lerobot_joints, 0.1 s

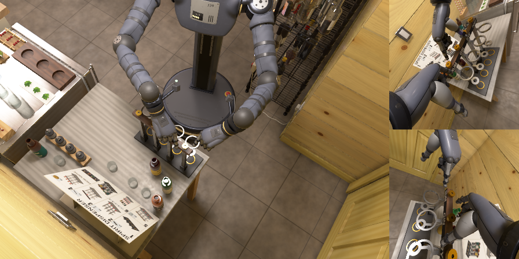R joints 77 11 -59 62 66 -71 -3, 679 9 287, 0 0 -100, 68 73 0, 72, tips 15 -12 123, 15 106 124, 6 43 74, -10 40 66, -21 39 60. L joints 65 23 -32 67 69 -89 -36, 662 169 287, 0 0 -100, -48 88 0, 72, tips 15 12 123, 16 -106 124, 6 -44 74, -10 -40 66, -21 -39 60. Torso joints 739. Base. Camera 1161 193 1463, -41 -7 -91, -26 96 4
{"right_j1.pos": 76.8, "right_j2.pos": 10.9, "right_j3.pos": -58.9, "right_j4.pos": 62.4, "right_j5.pos": 66.2, "right_j6.pos": -71.0, "right_j7.pos": -3.1, "right_grip.pos": 75, "right_thumb_x.pos": 15.3, "right_thumb_y.pos": -12.2, "right_thumb_z.pos": 123.0, "right_index_x.pos": 15.1, "right_index_y.pos": 105.7, "right_index_z.pos": 123.6, "right_middle_x.pos": 5.9, "right_middle_y.pos": 43.5, "right_middle_z.pos": 74.3, "right_ring_x.pos": -9.6, "right_ring_y.pos": 40.3, "right_ring_z.pos": 66.0, "right_little_x.pos": -21.1, "right_little_y.pos": 38.8, "right_little_z.pos": 59.9, "left_j1.pos": 65.2, "left_j2.pos": 23.2, "left_j3.pos": -31.6, "left_j4.pos": 66.7, "left_j5.pos": 68.6, "left_j6.pos": -89.4, "left_j7.pos": -36.2, "left_grip.pos": 75, "left_thumb_x.pos": 15.1, "left_thumb_y.pos": 12.3, "left_thumb_z.pos": 123.0, "left_index_x.pos": 15.5, "left_index_y.pos": -105.5, "left_index_z.pos": 123.8, "left_middle_x.pos": 6.3, "left_middle_y.pos": -43.7, "left_middle_z.pos": 74.2, "left_ring_x.pos": -10.0, "left_ring_y.pos": -40.0, "left_ring_z.pos": 66.3, "left_little_x.pos": -21.0, "left_little_y.pos": -38.7, "left_little_z.pos": 60.0, "t1.pos": 739.1, "forward.pos": 0.0, "left.pos": 0.0, "turn_left.pos": 0.0}

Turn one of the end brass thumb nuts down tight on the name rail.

{"right_j1.pos": 77.4, "right_j2.pos": 8.5, "right_j3.pos": -59.1, "right_j4.pos": 59.5, "right_j5.pos": 65.8, "right_j6.pos": -70.4, "right_j7.pos": -3.5, "right_grip.pos": 75, "right_thumb_x.pos": 15.3, "right_thumb_y.pos": -12.4, "right_thumb_z.pos": 123.3, "right_index_x.pos": 15.2, "right_index_y.pos": 105.9, "right_index_z.pos": 123.5, "right_middle_x.pos": 5.8, "right_middle_y.pos": 43.7, "right_middle_z.pos": 73.8, "right_ring_x.pos": -9.7, "right_ring_y.pos": 40.3, "right_ring_z.pos": 66.2, "right_little_x.pos": -21.6, "right_little_y.pos": 38.9, "right_little_z.pos": 59.3, "left_j1.pos": 65.0, "left_j2.pos": 22.3, "left_j3.pos": -32.1, "left_j4.pos": 67.8, "left_j5.pos": 67.9, "left_j6.pos": -89.1, "left_j7.pos": -34.6, "left_grip.pos": 74, "left_thumb_x.pos": 15.0, "left_thumb_y.pos": 12.0, "left_thumb_z.pos": 123.1, "left_index_x.pos": 15.5, "left_index_y.pos": -105.6, "left_index_z.pos": 124.0, "left_middle_x.pos": 6.3, "left_middle_y.pos": -43.8, "left_middle_z.pos": 75.0, "left_ring_x.pos": -10.1, "left_ring_y.pos": -40.0, "left_ring_z.pos": 66.2, "left_little_x.pos": -21.0, "left_little_y.pos": -38.5, "left_little_z.pos": 60.3, "t1.pos": 739.1, "forward.pos": 0.0, "left.pos": 0.0, "turn_left.pos": 0.0}
